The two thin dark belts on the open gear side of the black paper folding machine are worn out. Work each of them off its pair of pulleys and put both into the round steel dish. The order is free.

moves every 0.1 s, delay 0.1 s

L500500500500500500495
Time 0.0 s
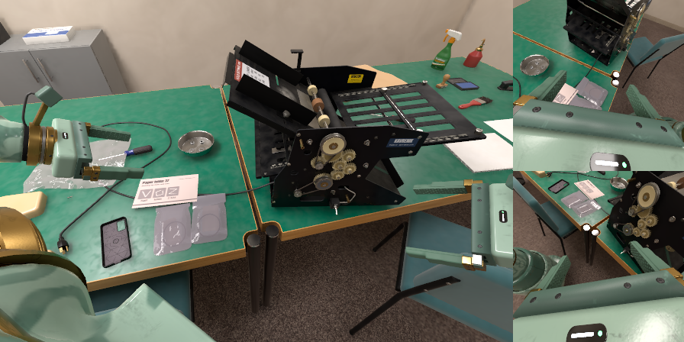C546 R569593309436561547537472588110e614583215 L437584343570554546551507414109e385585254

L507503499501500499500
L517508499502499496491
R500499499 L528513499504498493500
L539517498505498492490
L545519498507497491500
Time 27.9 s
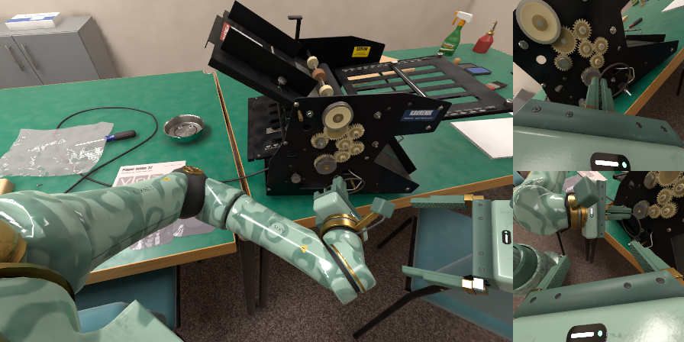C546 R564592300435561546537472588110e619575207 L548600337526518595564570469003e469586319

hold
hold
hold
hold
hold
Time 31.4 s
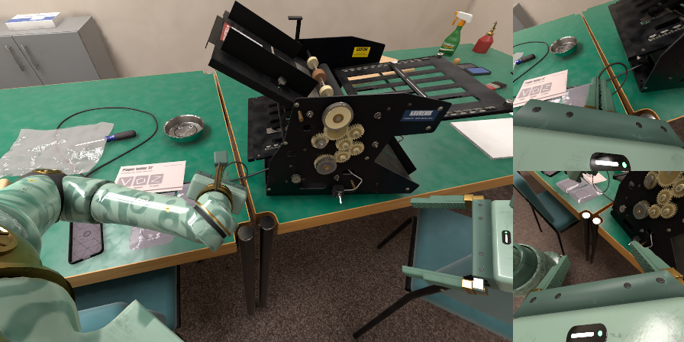C546 R564593300435561546537472588110e620575207 L474608357496546589595530489003e404575314

L462501538495493492500
L466500540496494492500
L470500542496495492500
L473500544495496493500
L476500546494496494500
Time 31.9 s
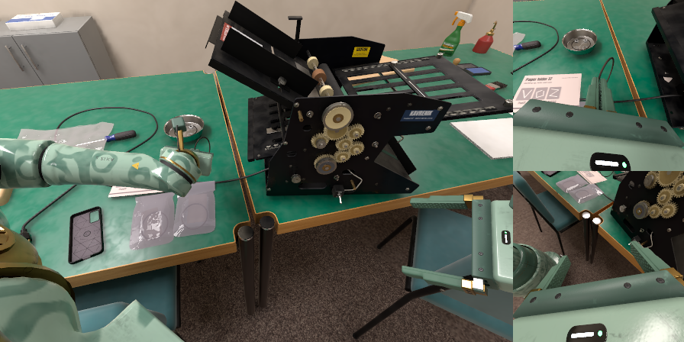C546 R564593300435561546537472588110e620575207 L458609378494553584599516497003e393558313

L480499548494496494500
L483499549494497494500
L486500549493498495500
L488500549492498496500
L491500549492498496500
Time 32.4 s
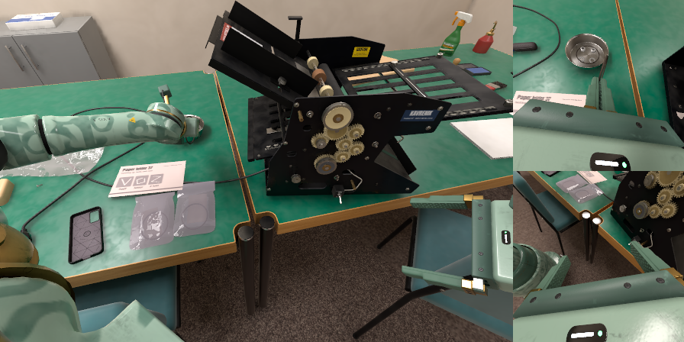C546 R564593300436561546537472588110e620575207 L447609409495566575600505503003e399559317

L493500550492498497500
L495500546493499498500
L497500541494499498500
L500500529495499499500
L501500517497500500500
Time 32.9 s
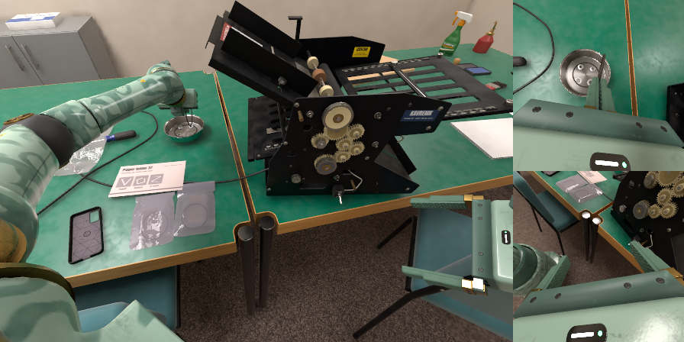C546 R564593300436561546537472588110e620575207 L444609432496575566600500506003e419562329

L501500508
L502500502499500500500
hold
hold
hold
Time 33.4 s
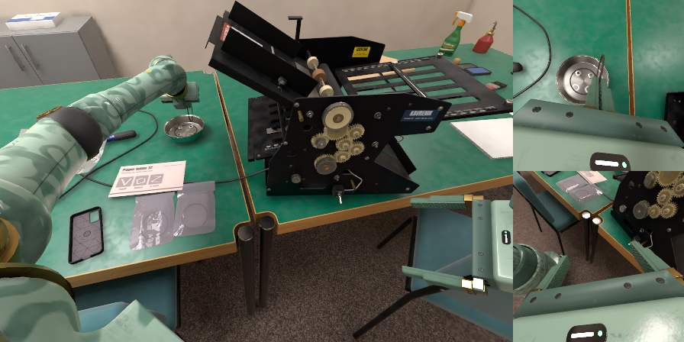C546 R564593300435561546537472588110e619575207 L444609435496576565600500506003e423562330

hold
hold
L500500499
hold
hold
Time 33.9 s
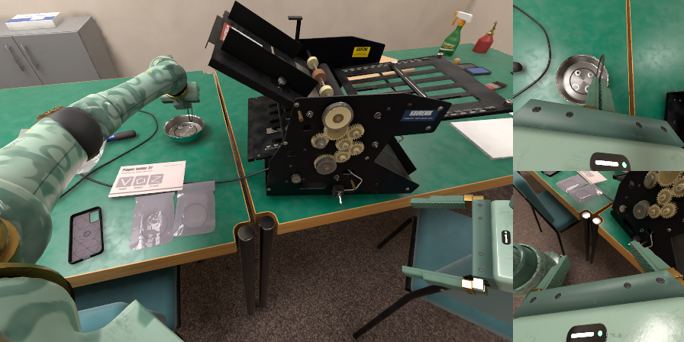C546 R564593300435561546537472588110e620575207 L445610435496576565600500505003e423562330

hold
hold
hold
L499508499
L498518498
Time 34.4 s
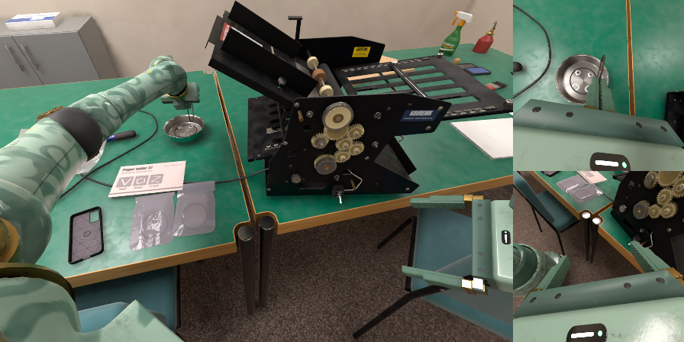C546 R564593300435561546537472588110e619575207 L444611434496576564600500506003e423563330

L495524498
L492526498
L486521497
L480516497
L479514498
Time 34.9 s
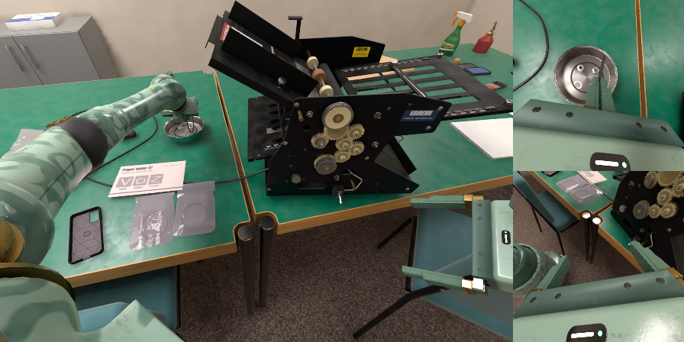C546 R564593300435561546537472588110e619575207 L439623433496576564600500506003e423567329

L482515498
L486515499
L489514499
L491512499
L494510499500500500516
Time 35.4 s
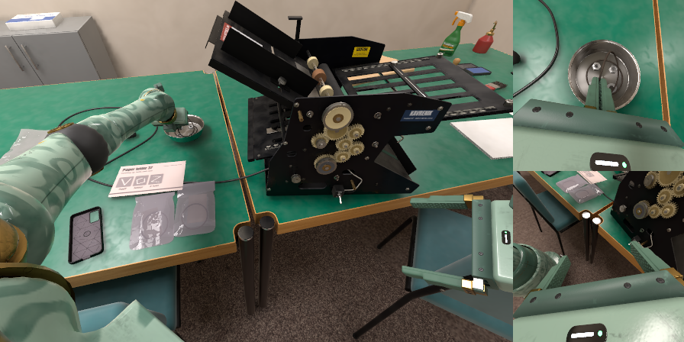C546 R564593300435561546537472588110e620575207 L431632433496576565600500506003e424569328

L497506499
hold
hold
hold
L500499500
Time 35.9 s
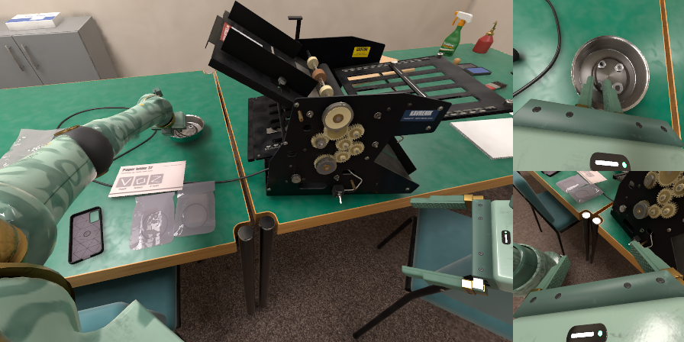C546 R564593300435561546537472588110e620575207 L430634433496576564600500506019e425570328

hold
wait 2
L500489496500500500504
L501478491500500500511
L501470485e462485490
L501465481500500500538
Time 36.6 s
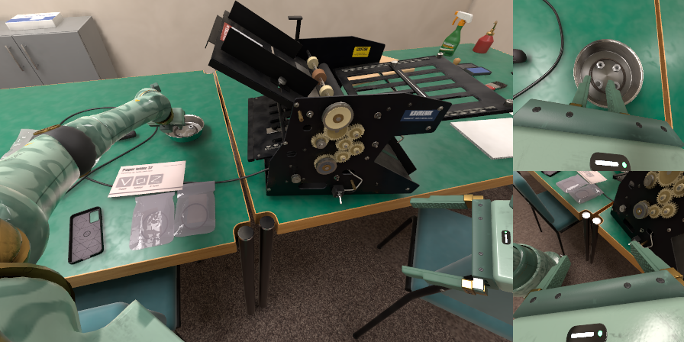C546 R564592300435561546537472588110e620575207 L430625430496576565600500506030e415566325

L502462477
L502460473499500500540
L502464473
L501469476499500500514
L501478482
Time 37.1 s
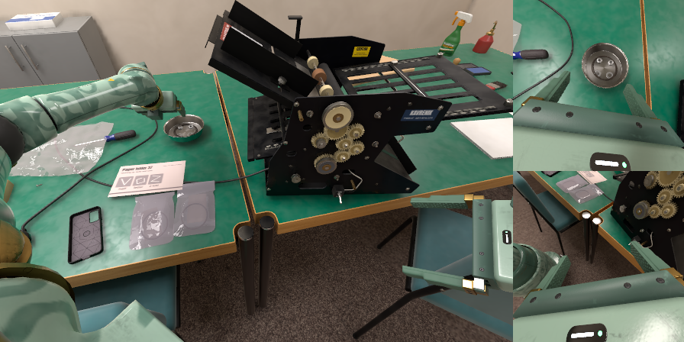C546 R564592300435561546537472588110e620575207 L431605416496576565600501506111e398554318

L501486488
L501493494
hold
hold
hold
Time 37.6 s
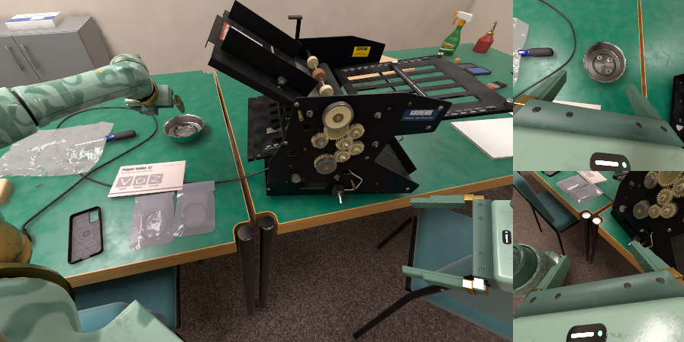C546 R564592300435561546537472588110e620575207 L431601413496577564600501506111e395552316

hold
hold
hold
hold
hold
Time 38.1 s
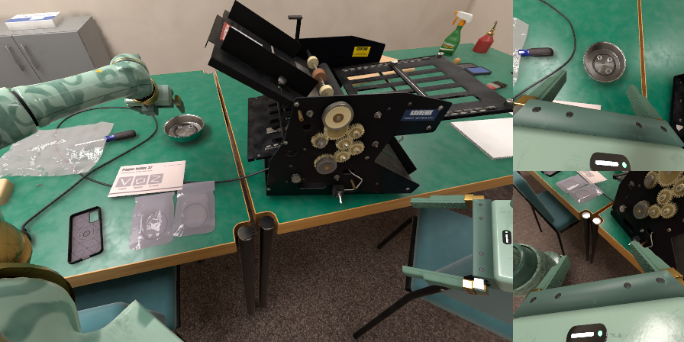C546 R564592300435561546537472588110e620575207 L431601413496577564600501506111e395552316

hold
hold
hold
hold
hold
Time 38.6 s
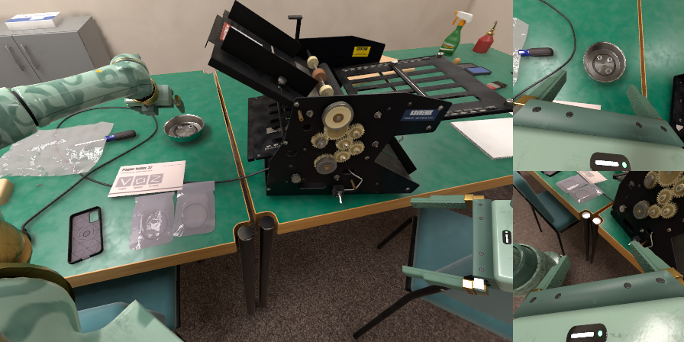C546 R564592300435561546537472588110e620575207 L431601413496577564600501506111e395552316

done
